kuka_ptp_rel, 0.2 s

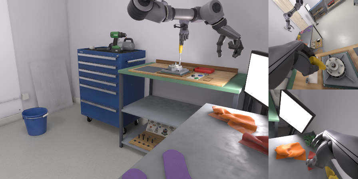R joints -21 28 114 11 -56 26, 380 -400 1120, 0 0 -100, 98 -18 0, 53, tips 15 13 124, 24 81 125, 5 81 126, -11 40 66, -27 38 59. L joints 38 25 42 51 -108 -127, 468 426 1106, 0 -5 -100, 36 93 -5, 19, tips 15 -27 124, 22 -63 126, 5 -59 125, -12 -43 56, -28 -40 51. Torso joints 795. Base. Camera -215 -1330 1243, 15 95 -29, 99 -15 1

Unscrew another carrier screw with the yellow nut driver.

R: GRIP(52.9)
L: PTP_REL {A1 -1.72, A2 -0.03, A3 3.03, A4 -0.08, A5 0.44, A6 1.05}
L: GRIP(3.7)
